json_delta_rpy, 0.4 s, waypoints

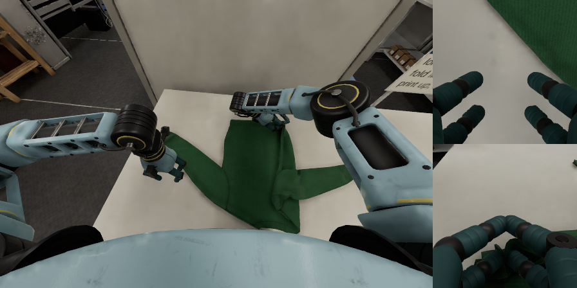R 536 -286 54, -4 -90 -44, -99 8 -7, 0, tips 19 -4 131, 19 5 132, -19 8 129, -19 -8 129. L 291 149 96, 0 0 -100, -10 -99 0, 39, tips 18 28 131, 19 -28 131, -19 -28 131, -19 28 131. Base. Head 0 57. Camera 123 1 527, 54 0 -84, 0 -100 0

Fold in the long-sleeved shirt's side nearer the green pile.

{"right": {"position": {"x": -3.1, "y": 16.5, "z": 0.8}, "rotation": {"roll": 0.2, "pitch": 0.1, "yaw": -0.1}, "thumb": {"thumb_x": 0.0, "thumb_y": 24.2, "thumb_z": -16.2}, "index": {"index_x": 0.0, "index_y": -37.0, "index_z": -28.0}, "middle": {"middle_x": 0.0, "middle_y": -31.3, "middle_z": -21.3}, "ring": {"ring_x": 0.0, "ring_y": 30.9, "ring_z": -21.0}}, "left": {"position": {"x": -0.1, "y": 0.0, "z": 0.1}, "thumb": {"thumb_x": 0.0, "thumb_y": -0.8, "thumb_z": 0.0}, "index": {"index_x": 0.0, "index_y": 0.5, "index_z": 0.0}, "middle": {"middle_x": 0.0, "middle_y": 0.2, "middle_z": 0.0}}, "base": {"forward": 0.0, "left": 0.2, "turn_left": 0.0}, "head": {"pan": -0.2, "tilt": 0.0}}
